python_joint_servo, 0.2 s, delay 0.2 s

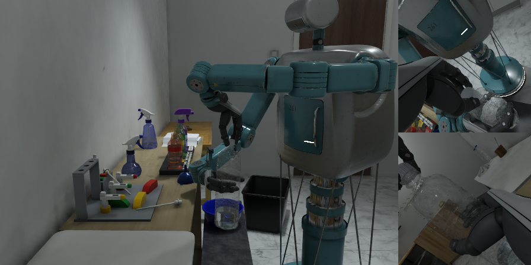R joints 37 4 -34 54 119 -62 -13, 464 81 846, -55 83 6, 83 55 -1, 39, tips 14 16 123, 20 75 125, 4 66 128. L joints 100 12 -89 62 125 -103 -107, 475 61 978, 0 0 -100, 95 32 0, 21, tips 21 -28 124, 23 -64 126, 5 -64 125. Torso joints 268. Base. Camera 1001 952 1225, -42 -88 -21, -90 43 -2
right.servo_j([0.650, 0.066, -0.602, 0.947, 2.068, -1.089, -0.233])
right.gripper.move(0.039)
right.move_thumb(0.014, 0.016, 0.123)
right.move_index(0.020, 0.075, 0.125)
right.move_middle(0.004, 0.066, 0.128)
left.servo_j([1.738, 0.211, -1.559, 1.085, 2.185, -1.803, -1.864])
left.gripper.move(0.021)
left.move_thumb(0.021, -0.028, 0.124)
left.move_index(0.023, -0.064, 0.126)
left.move_middle(0.005, -0.064, 0.125)
torso.move(0.268)
base.move(0.000, 0.000, 0.000)

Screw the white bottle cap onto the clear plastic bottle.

right.servo_j([0.656, 0.066, -0.605, 0.942, 2.067, -1.096, -0.232])
right.gripper.move(0.024)
right.move_thumb(0.014, 0.040, 0.119)
right.move_index(0.019, 0.066, 0.124)
right.move_middle(0.005, 0.047, 0.121)
left.servo_j([1.739, 0.165, -1.560, 1.035, 2.159, -1.877, -1.978])
left.gripper.move(0.006)
left.move_thumb(0.010, -0.060, 0.111)
left.move_index(0.021, -0.046, 0.119)
left.move_middle(0.005, -0.051, 0.119)
